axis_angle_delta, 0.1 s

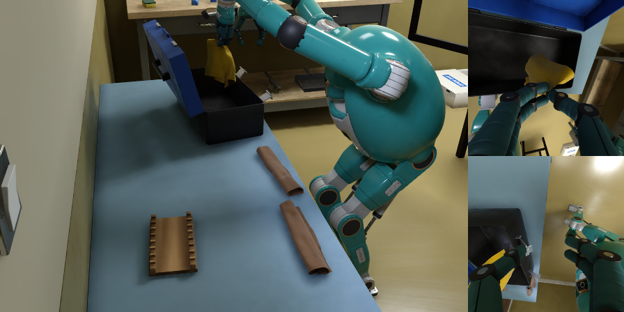R 357 -368 201, 4 35 -94, -99 -12 -9, 60, tips 0 -40 146, 12 38 147, -12 37 147. L 517 -169 275, 5 -32 -95, 13 -94 32, 0, tips 0 9 144, 12 -3 146, -12 -3 145. Base. Camera 874 1449 788, -21 -84 -51, -97 24 0

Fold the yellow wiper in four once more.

right position: 0.0 0.0 0.0; gripper: 6.0; thumb: 0.0 0.0 0.0; index: 0.0 0.0 0.0; middle: 0.0 0.0 0.0
left position: -0.5 1.0 2.3; rotation: 0.91 0.04 0.42 2.2; thumb: 0.0 -1.8 -1.0; index: 0.0 1.5 -0.8; middle: 0.0 1.3 -0.7
base: 0.0 0.0 0.0
